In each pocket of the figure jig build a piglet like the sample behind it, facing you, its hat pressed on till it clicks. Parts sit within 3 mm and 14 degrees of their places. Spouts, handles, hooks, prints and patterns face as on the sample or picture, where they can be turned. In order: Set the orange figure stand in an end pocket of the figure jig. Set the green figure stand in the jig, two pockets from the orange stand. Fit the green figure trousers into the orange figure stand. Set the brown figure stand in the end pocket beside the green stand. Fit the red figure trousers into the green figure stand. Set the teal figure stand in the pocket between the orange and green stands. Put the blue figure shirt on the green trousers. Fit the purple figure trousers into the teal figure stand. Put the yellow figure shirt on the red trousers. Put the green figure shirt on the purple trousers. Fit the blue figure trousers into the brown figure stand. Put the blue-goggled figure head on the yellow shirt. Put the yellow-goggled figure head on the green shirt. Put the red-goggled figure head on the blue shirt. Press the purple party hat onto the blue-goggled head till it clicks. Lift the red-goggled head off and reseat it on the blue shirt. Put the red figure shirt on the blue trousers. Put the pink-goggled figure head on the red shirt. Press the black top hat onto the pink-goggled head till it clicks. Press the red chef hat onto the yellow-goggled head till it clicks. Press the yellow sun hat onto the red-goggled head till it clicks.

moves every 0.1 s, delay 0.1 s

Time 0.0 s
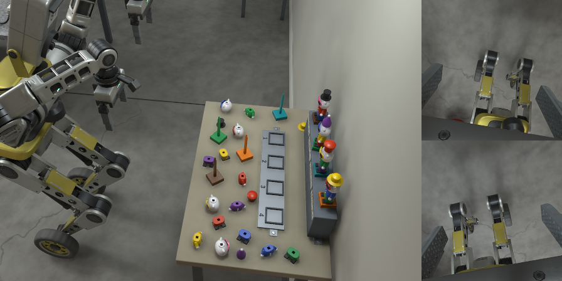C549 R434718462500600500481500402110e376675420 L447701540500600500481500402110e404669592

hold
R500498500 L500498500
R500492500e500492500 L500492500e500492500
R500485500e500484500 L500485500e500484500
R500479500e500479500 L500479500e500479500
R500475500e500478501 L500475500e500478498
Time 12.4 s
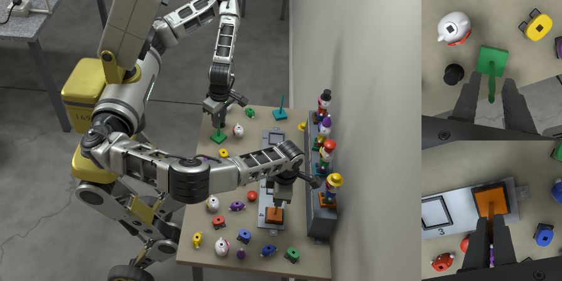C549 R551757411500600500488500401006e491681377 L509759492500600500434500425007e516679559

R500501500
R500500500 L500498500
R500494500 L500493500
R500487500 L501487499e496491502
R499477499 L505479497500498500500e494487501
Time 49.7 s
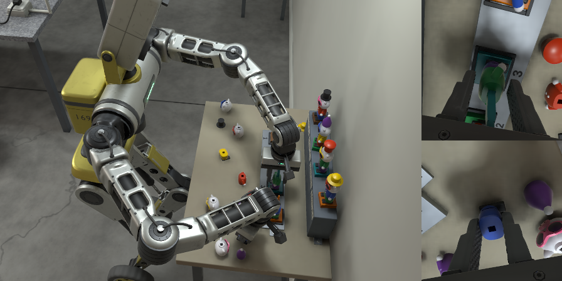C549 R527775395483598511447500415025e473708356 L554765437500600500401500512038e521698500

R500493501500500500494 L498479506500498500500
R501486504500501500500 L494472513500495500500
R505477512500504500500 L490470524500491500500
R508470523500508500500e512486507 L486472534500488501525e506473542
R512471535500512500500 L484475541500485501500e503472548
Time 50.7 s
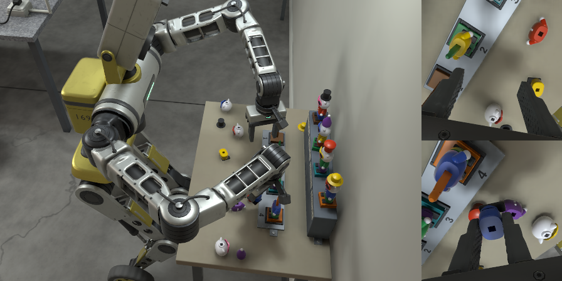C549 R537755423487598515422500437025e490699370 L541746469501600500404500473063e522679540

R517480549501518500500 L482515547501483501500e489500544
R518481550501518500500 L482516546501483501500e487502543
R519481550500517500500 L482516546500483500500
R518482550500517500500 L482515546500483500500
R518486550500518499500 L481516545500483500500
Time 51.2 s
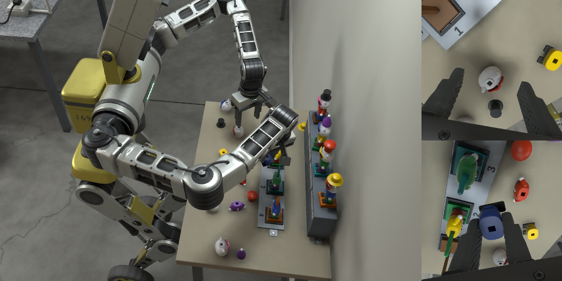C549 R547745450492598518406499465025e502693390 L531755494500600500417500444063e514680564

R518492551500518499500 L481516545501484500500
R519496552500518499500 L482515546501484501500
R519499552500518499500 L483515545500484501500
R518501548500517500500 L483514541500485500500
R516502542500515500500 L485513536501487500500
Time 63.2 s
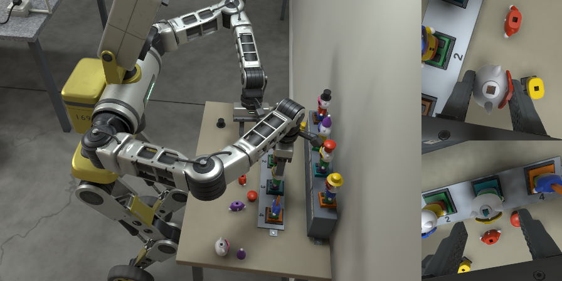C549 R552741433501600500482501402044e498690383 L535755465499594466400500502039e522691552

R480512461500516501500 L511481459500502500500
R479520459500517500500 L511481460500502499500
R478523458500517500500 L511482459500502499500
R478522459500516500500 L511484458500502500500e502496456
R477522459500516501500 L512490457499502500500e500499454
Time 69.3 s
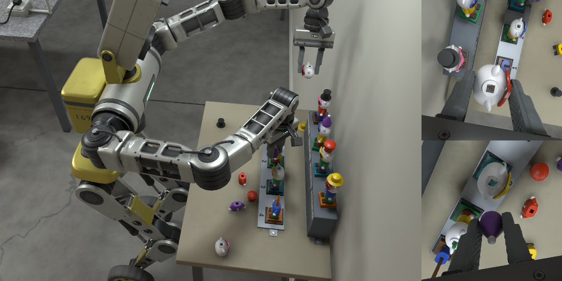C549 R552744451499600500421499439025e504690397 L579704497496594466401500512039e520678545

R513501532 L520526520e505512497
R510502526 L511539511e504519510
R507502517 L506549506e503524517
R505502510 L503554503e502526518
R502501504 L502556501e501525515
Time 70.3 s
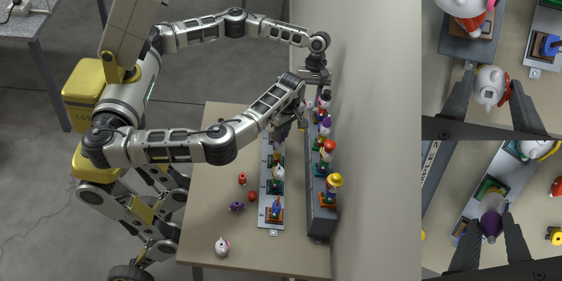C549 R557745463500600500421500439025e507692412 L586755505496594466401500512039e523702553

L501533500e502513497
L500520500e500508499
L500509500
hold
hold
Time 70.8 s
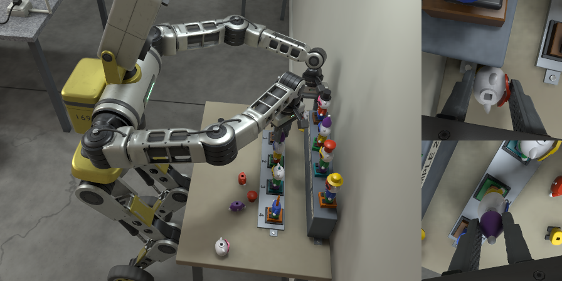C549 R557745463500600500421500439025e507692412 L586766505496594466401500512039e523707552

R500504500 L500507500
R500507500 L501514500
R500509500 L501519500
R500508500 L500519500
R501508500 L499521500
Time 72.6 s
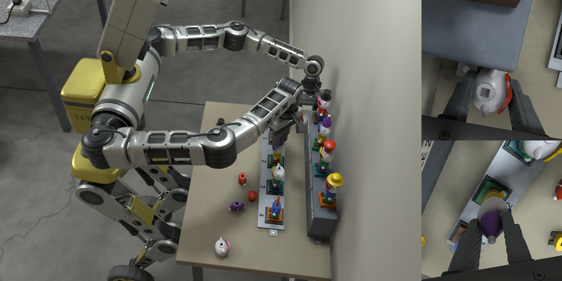C549 R557750463500600500421500439025e507694411 L587774504496594466401501512037e523711550

hold
hold
hold
R501502500 L500501500
R501504500 L500493500
R500503500 L500475500
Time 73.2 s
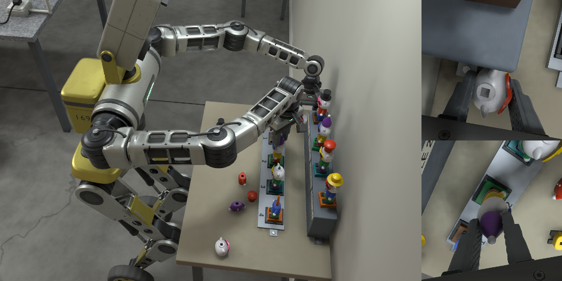C549 R557750463500600500421500439025e507694411 L587773504496594466401500512037e523711551

R500501500500500500515 L499457500e500479506
L498448500e500473506
R500499500 L496446499e500473504
R499495500 L493445498500500501500e497474504
R500488500 L491444497e498475502
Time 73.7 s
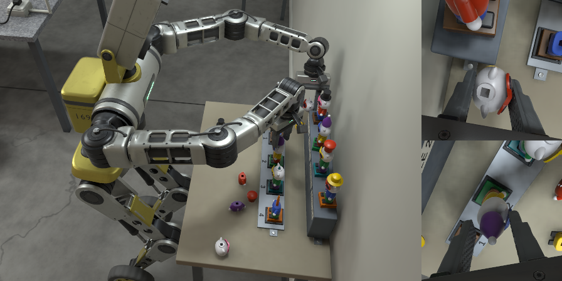C549 R557750463500600500421499439040e507694411 L586749504496594466401500512037e522698554

R500479500 L491445497e497475500
R500470500 L492446496e497475497
R499466498 L490450495e497477496
R497467495 L488455494e495479498
R492477487500501500500 L481471490
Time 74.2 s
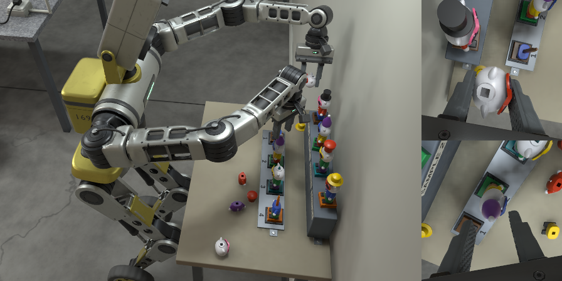C549 R557734462500600500421500439040e506686412 L580718502496594466401500512037e520685553

R487487478 L474488484
R482495468500502500500 L468505475
R478499463500502500500 L464514468
R476502460500502500500 L465519462e500504503
R475503459500503500500 L469520458e503502494
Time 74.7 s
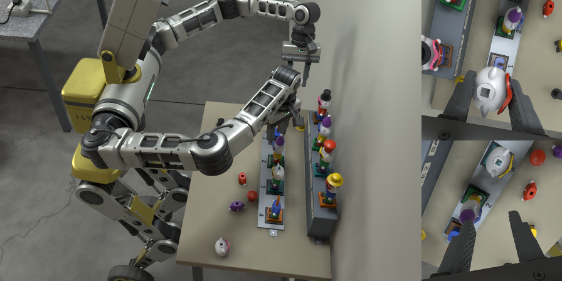C549 R548731448500600500419500441040e500684391 L565719490496594467401500512037e518685558

R475504458 L474519454e507502484
R476504458500502501500 L478518451e509502476
R476504459500503501500 L482517449e510502469
R476504459500503501500 L486517449e510503464
R476504459500502500500 L490516448e509503459
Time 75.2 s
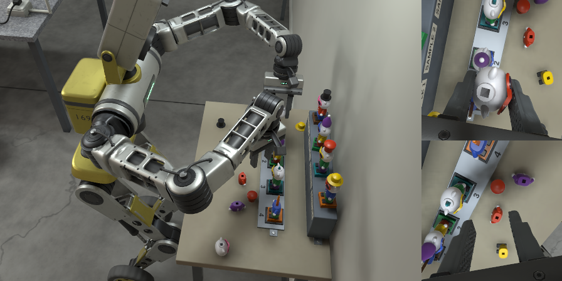C549 R535733425500600500416500445040e486687369 L552729464496594467401500512037e523686544

R476504459500502500500 L492515447e507504455
R475503459500503501500 L495513446e504505452
R475503459500503501500 L497513446e500506450
R476504460 L499513446e496508447
R476504460499502500500 L500513446e491510445
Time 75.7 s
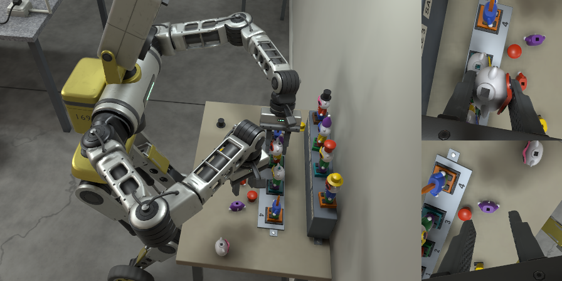C549 R522735403500600501414501449040e467691353 L549737435495594467401499512037e524689517

R479503464 L502512450e487511444
R482503470500502500500 L503510456e483512447
R487502479 L503508468e483508460
R492501487500501501500 L502506480
R497501495 L502503492
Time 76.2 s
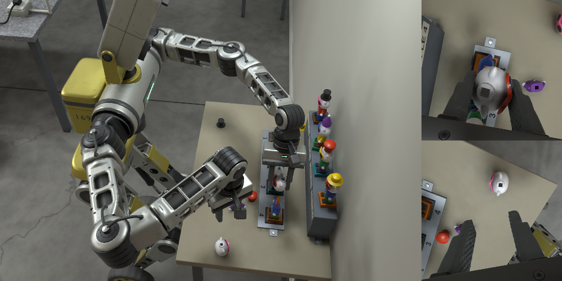C549 R512736387501600501413501451040e453694347 L550743412496594467401500512037e517694492

hold
R500500500
hold
L500500500500500499500
L501501500499500495500
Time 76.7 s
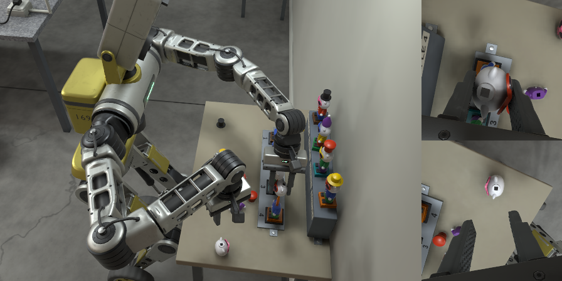C549 R512736386500600500412500452040e452694347 L550743411496594466401500512037e516694492

L502502500499500490500
L502503500499499485500
L501504500499499483500
L501503500498500485500
L501502500498500489500
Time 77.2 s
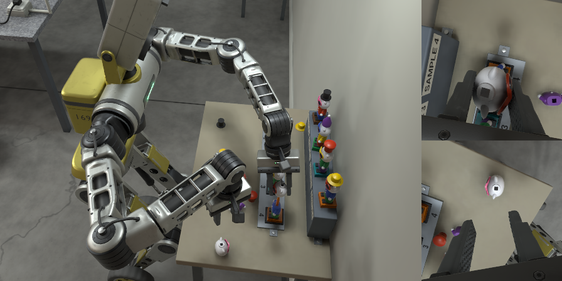C549 R512736386500600500412500452040e452694347 L551745411518592465403523511037e519690499

L500501500
L500501500500500498500
hold
hold
L500503500
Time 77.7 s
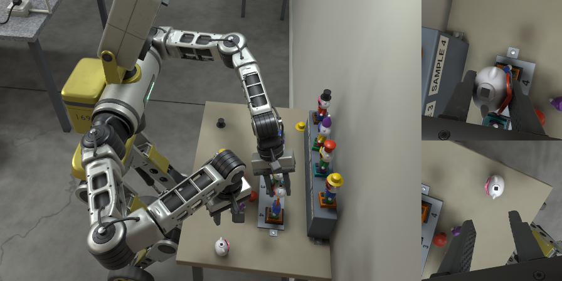C549 R512736386500600500412500452040e452694347 L551745411525590463405531511037e520689500

L500507500
L500510500
L500512500
L500515500
L500517500
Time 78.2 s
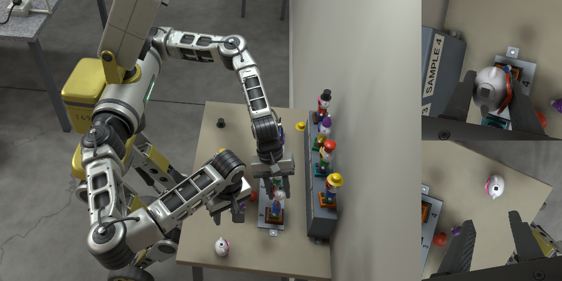C549 R512736386500600500412500452040e452694347 L551750411525590463405531511037e520692500

L500518500e500506497
L500517500
L500513501
L500509501
L500506501
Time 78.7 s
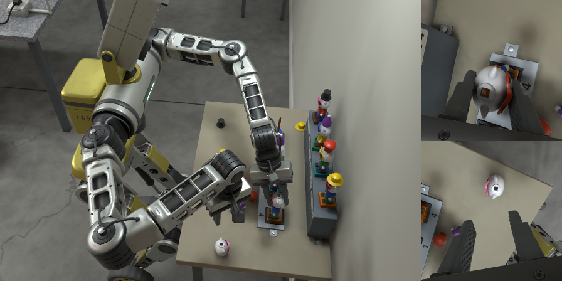C549 R512736386500600500412500452040e452694347 L551758411525590463405531511037e520695500

L500503500
hold
L500499500500500500517
hold
hold
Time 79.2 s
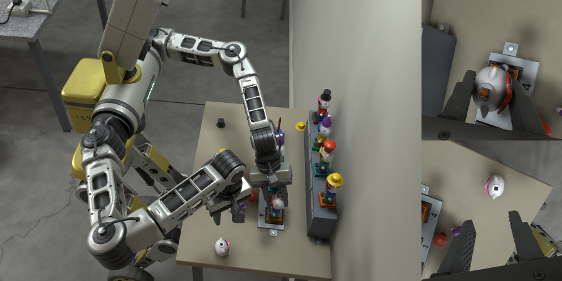C549 R512736386500600500412500452040e452694347 L551760411525590463405531511054e520696499

L500499500
hold
hold
hold
L499494500
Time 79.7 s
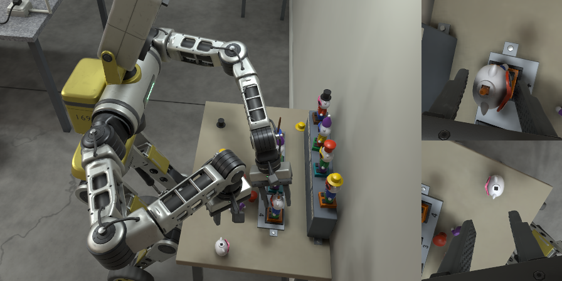C549 R512736386500600500412500452040e452694347 L551759411525590463405531511054e520696499

L497486500
L493472501
L490463503501500501500
L488464507503499504500e497477505
L485474512504499507500
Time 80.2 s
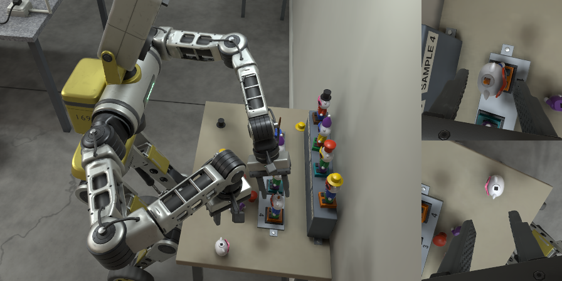C549 R512736386500600500412500452040e452694347 L547745412523591465405528511054e520687502

L480490520506498509500
L475506527508497511488
L473520532510495512500
L474528535511495511500
L477533537511495509500e505504514
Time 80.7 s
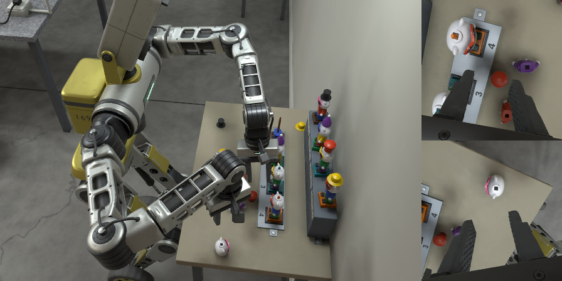C549 R512736386500600500412500452040e452694347 L534749427507598480401508507042e522686509

L481534538511494507500
L487532536511494504500
L492530532510495503500
L496522524508497502500
L499513515505498501500
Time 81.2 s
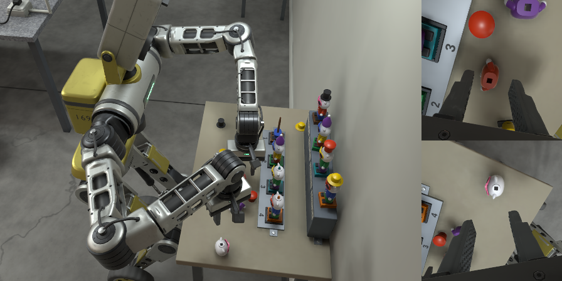C549 R512736386500600500412500452040e452694347 L528765444500600498400500498042e524690514

L499506506
hold
L500500500
hold
R500500500500500500516 L500501500
R500501500500502500500 L500508500
R500502500500505500500 L501516500
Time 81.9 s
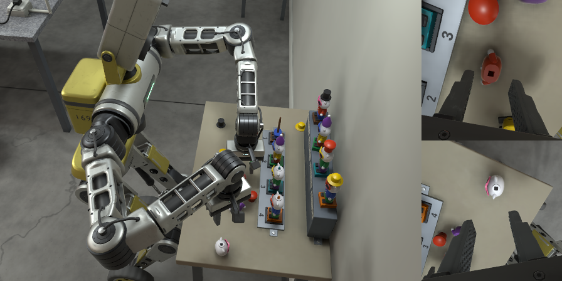C549 R512736386500600500412500452054e452694347 L528767446500600500400500497042e524691515

R500503500500510500500 L501520500
R500504499501515500500 L500521500e500507495
R500506499501520500500 L500517500e500506495
R500507499501523501500 L500511500
R500507500502525501500 L500506500
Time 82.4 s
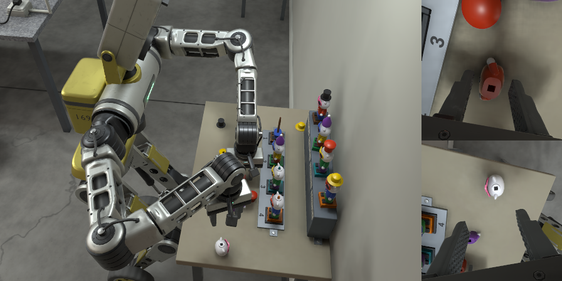C549 R512738386500600501403500477056e452695347 L528777446499600500400499497042e525695513

R500508500502526500500 L500503500500500499479
R499508500501526500500 L500500500
R499508500501526500500
R500507500502526499500
R500507499502526499500e494500499 L501498500
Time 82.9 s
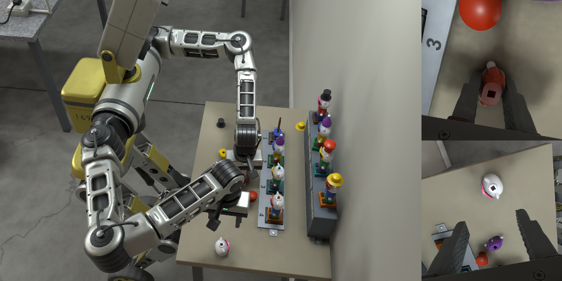C549 R512743386501600504403500525056e450697346 L528778446500600500400500497026e525696513

R500508500501527499500e495500499 L500493500500500500494
R500508500501527499500e495502499 L500486501
R500508499501526499500e495502499 L501475502500497501500
R500507499501526499500 L503466504500492501500
R499507500501526499500 L507466509501482500500
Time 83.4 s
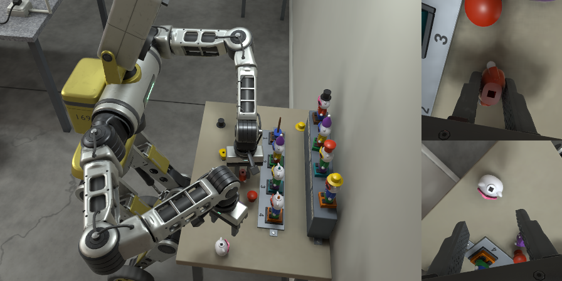C549 R512747386505600505427501568056e447697346 L528769447500600500400500494025e524690515

R499508500501526499500 L510471513501474500500
R500508499501526499500 L512474516500468500500e498482516
R500508499501527499500 L513475517500465500500e497481517
R500507500501527498500 L513476517500465500500e496482517
R500508500500526498500 L513477518500465500500e496484517
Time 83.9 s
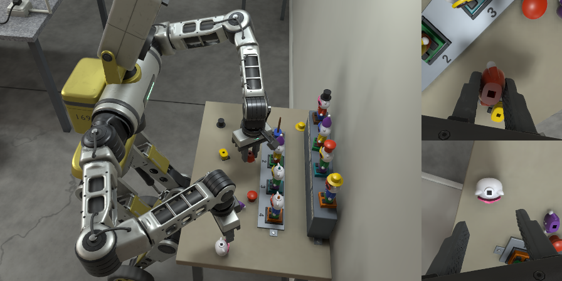C549 R512751385510599503468500595056e445699345 L534754454500600501417500444025e523680524

R500508499500526499500 L513477518500464500500e495484516
R500508499500526499500 L514477518500464500500
R500508500500526498500 L514477517500464500500
R500507500500526498500 L514478518500464500500
R500507499500527499500 L513482518500464500500e493486512
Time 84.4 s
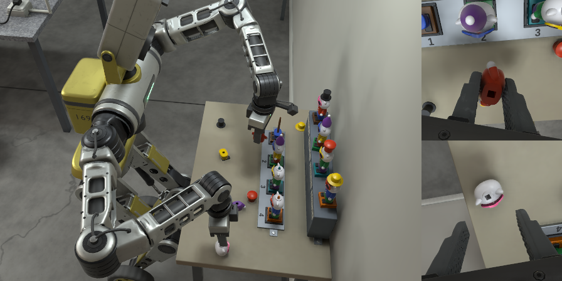C549 R512755385513599498516500599056e445700345 L541742464500600500471500404025e520673533

R499508499500527499500 L513487517500465500500
R499508499499526499500e505498501 L514494517500465500500
R500508499499526499500 L514501518500465500500
R500507500499526498500 L513505518500464500500
R499508499499527499500 L513507518500464500500
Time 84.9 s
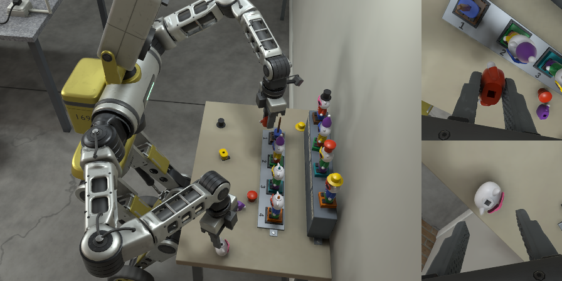C549 R511760385512599490561500579056e448700346 L549738474499600500536500407025e518669538

R499507499499527499500 L514507517500464500500e497497506
R500508499499526499500 L514508517500465500500
R500508500499526499500 L513507517500465500500
R500507499498525500500 L513507518500465500500
R500506500498521500500e510498503 L513507517500467500500e502506509
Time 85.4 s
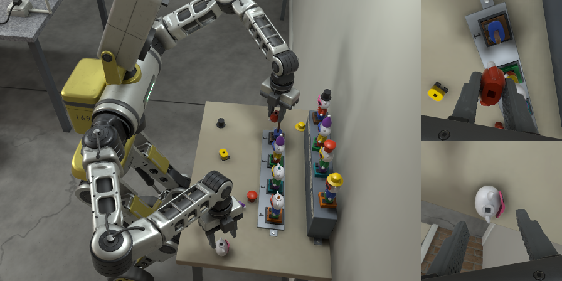C549 R511764384508598483591500541056e453701347 L556742483500600499586500449025e517669542

R499505500499517500500 L511507514501471500500e502507508
R500503500500512500500 L508506510501479500500e501504504
R499503499500507500500 L505505506500487499500
L502503503500494499500
R500500500500501500500 L500501501500498500500
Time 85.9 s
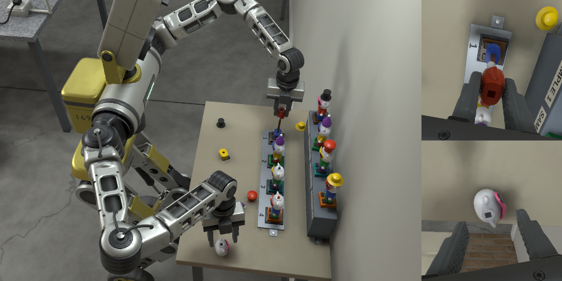C549 R511766384503598480598500518056e455701348 L560745489500600499599500487025e518671545

hold
hold
R500508500 L500503500
R500516500 L500507500
R500520500 L500510500
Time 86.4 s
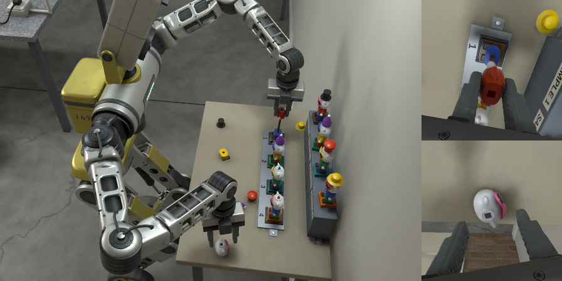C549 R511768384503598480598500518056e456702348 L560746489500600499599500488025e518672545

R500520500500499500500 L500512500
R499517500 L500516500
R500512500 L500521500
R500506500 L500522500
R500502500500500500479 L500522500
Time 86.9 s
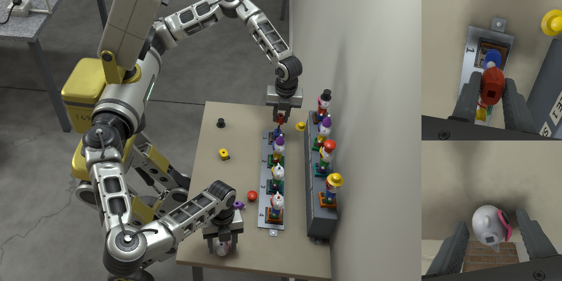C549 R511777384503598480598500519056e457704348 L560755489500600500599500488025e520676544

L500522500
R500499500 L500521500
L500516500
L500510500
R500499500500500500495 L500505500
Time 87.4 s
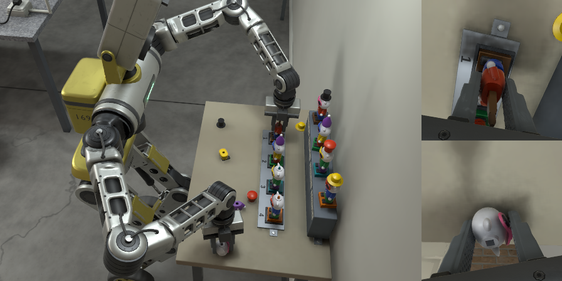C549 R511777384503598480598501519039e457704348 L560765489500600500599500488025e522681543

hold
hold
L500500500500500500513
hold
L500499500
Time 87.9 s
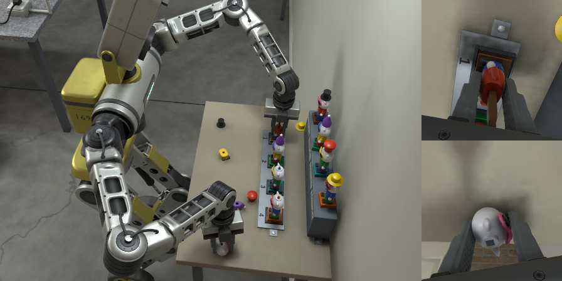C549 R511777384503598480598501519039e457704348 L560766489500600499599500488038e522681543

hold
hold
hold
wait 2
R500496501 L500494500
R501491502500498500500 L500486500
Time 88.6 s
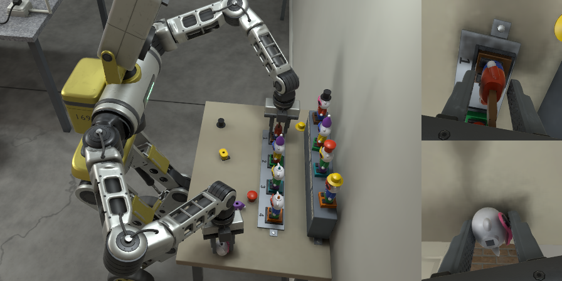C549 R511776384503598480598501519039e457704348 L560765489500600500599500488038e522681544

R503485507500495499500 L500473500
R506481513500490500500 L500464500500501500500
R511480522500483500500 L498462500500503500500
R515481531500476500500e523489509 L496467501500506500500e497492503
R517482536500473500500 L493479503500513500500e494489506
